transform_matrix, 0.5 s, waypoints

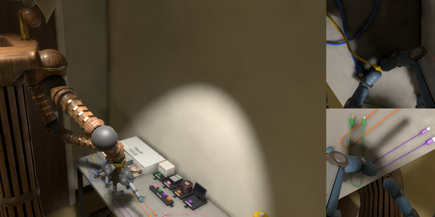R 405 -420 149, 20 4 -98, -96 -18 -20, 23, tips 0 -21 163, 146 0 158, 0 21 163, -146 0 157. L 458 -141 2, 4 3 -100, 83 55 5, 5, tips 0 12 162, 136 0 166, -1 -13 162, -136 0 166. Base. Camera -294 -1619 1277, 57 72 -38, 80 -60 6
right matrix: 0.185 -0.963 0.198 0.405 -0.983 -0.182 0.036 -0.420 0.002 -0.201 -0.980 0.149; gripper: 0.023; thumb: 0.000 -0.021 0.163; index: 0.146 0.000 0.158; middle: 0.000 0.021 0.163; ring: -0.146 0.000 0.157
left matrix: -0.549 0.835 0.041 0.458 0.836 0.549 0.027 -0.141 0.000 0.049 -0.999 0.002; gripper: 0.005; thumb: 0.000 0.012 0.162; index: 0.136 0.000 0.166; middle: -0.001 -0.013 0.162; ring: -0.136 0.000 0.166
base: 0.000 0.000 0.000

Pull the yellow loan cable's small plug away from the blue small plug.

right matrix: 0.180 -0.963 0.200 0.406 -0.984 -0.177 0.033 -0.420 0.003 -0.203 -0.979 0.150; gripper: 0.022; index: 0.146 0.000 0.157
left matrix: -0.548 0.835 0.044 0.457 0.836 0.548 0.023 -0.139 -0.005 0.050 -0.999 0.010; gripper: 0.000; thumb: 0.000 0.004 0.156; index: 0.125 0.000 0.172; middle: 0.000 0.000 0.153; ring: -0.125 0.000 0.172
